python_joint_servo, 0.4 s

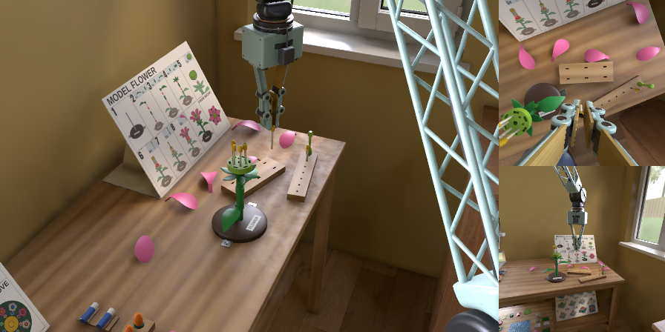R joints 45 34 93 0 52 -14, 593 -576 235, 0 -1 -100, -52 -86 1, 8. Torso joints 31. Base. Camera 181 591 943, 31 -77 -57, -93 -38 1
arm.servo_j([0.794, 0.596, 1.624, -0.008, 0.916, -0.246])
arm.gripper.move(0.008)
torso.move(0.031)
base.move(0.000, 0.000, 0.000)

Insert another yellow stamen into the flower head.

arm.servo_j([0.723, 0.540, 1.627, -0.002, 0.984, 0.429])
arm.gripper.move(0.000)
